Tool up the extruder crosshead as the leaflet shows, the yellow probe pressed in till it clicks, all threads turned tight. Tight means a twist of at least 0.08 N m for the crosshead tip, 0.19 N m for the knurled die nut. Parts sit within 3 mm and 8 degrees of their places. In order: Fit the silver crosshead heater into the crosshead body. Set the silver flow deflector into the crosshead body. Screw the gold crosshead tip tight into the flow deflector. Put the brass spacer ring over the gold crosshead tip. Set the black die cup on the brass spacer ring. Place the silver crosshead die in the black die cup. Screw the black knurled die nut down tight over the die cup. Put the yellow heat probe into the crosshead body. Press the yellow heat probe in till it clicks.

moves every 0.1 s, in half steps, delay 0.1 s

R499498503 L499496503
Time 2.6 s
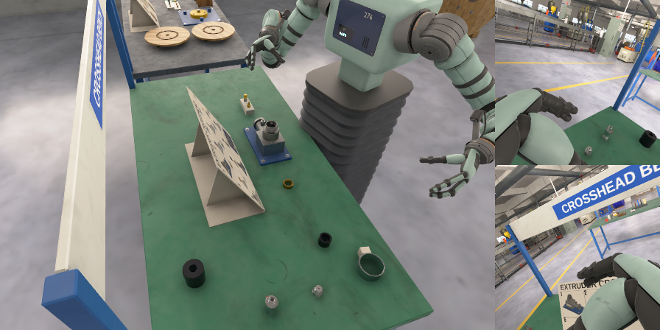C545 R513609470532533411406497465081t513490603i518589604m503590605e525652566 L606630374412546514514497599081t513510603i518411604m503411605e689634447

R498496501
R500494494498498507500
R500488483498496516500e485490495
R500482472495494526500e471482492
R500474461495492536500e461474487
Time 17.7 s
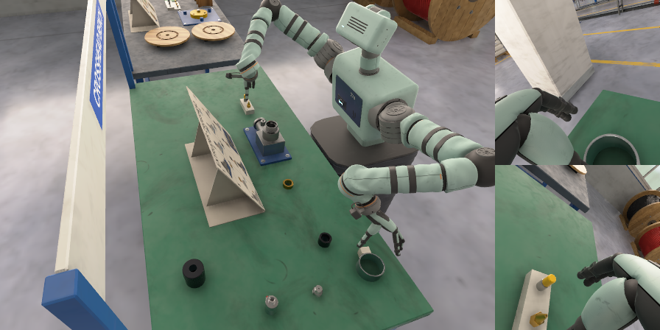C545 R501684545501600500520500598081t513490603i518589604m503590605e522608583 L589686357492591459402501522081t513510603i518411604m503410605e638624376

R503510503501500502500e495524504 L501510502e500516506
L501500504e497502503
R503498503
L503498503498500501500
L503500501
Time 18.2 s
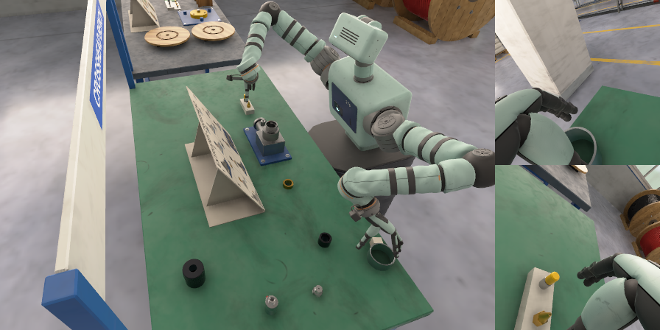C545 R501685546500600500520500598081t513490603i518589604m503590605e522613584 L589688357491591459402500522081t513510603i518411604m503410605e639627378

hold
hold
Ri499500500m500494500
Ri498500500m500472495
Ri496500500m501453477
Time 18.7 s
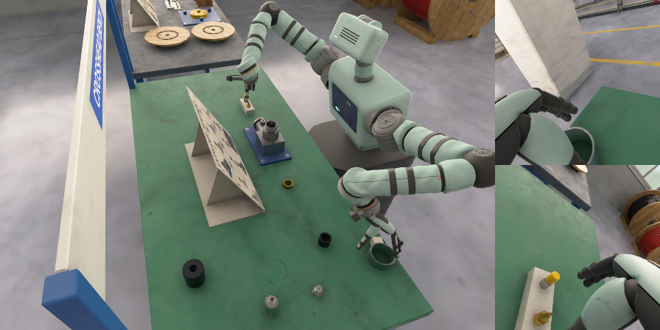C545 R501686546500600501520499598081t513490603i517589604m503585605e522614584 L589688357491591459402500522081t513510603i518411604m503410605e639627377

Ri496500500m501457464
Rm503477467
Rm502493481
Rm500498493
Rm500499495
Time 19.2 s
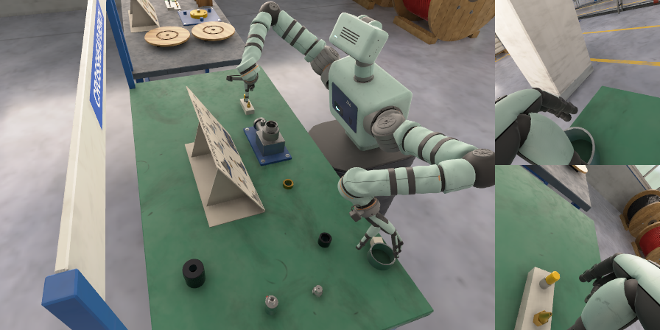C545 R501686546500600501520499598060t513489603i513588604m505537566e522614584 L589689357491591459402500522081t513510603i518411604m503410605e639627377

L503498503
L509502512500496500500
L517504521500490500500
L521506526500482500500
L522506528500476500500
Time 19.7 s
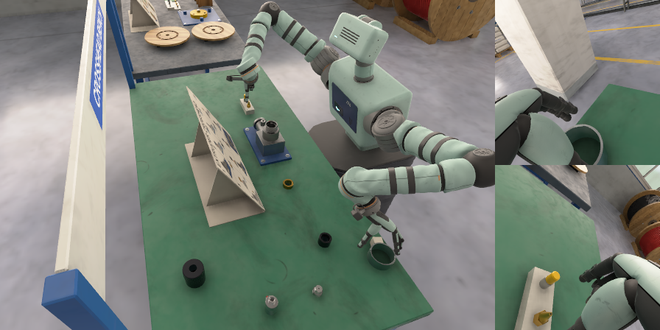C545 R501686546500600501520499598060t513489603i513588604m505536562e522614584 L591690360493591458401500516081t513510603i518411604m503410605e639627378

L523506526500474500500
L521510522500476500500
L517514517502484499500
L513516512502492499500
L509510507500496500500
